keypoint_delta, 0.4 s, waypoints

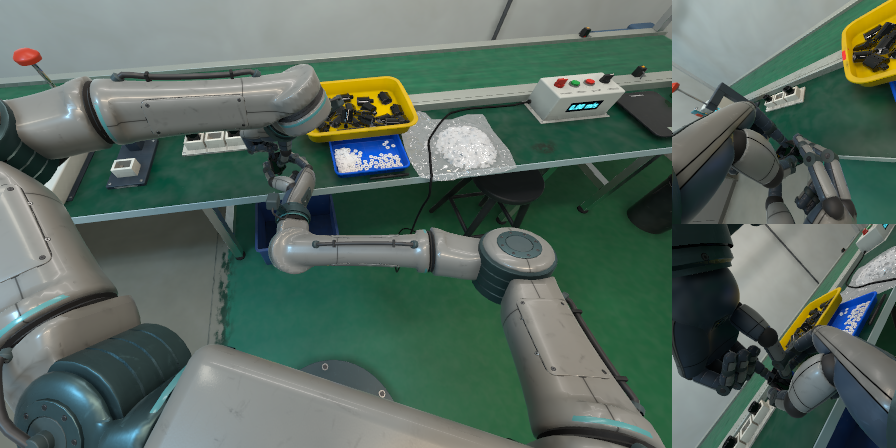R -125 427 438, -67 5 74, 75 2 67, 30, tips 15 24 122, 24 69 123, 6 69 123, -8 29 64, -17 31 57. L -127 417 437, -6 100 0, 70 4 -72, 0, tips 15 -34 121, 16 -65 122, 7 -32 70, -8 -29 64, -17 -31 57. Camera 573, 0 84 54, 100 0 0

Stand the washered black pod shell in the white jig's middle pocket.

R501500500482500484516501515t500487499i500515500m500514500r500500505l500500505 L500500500t502481492i502517496m500500500r499500499l501500501
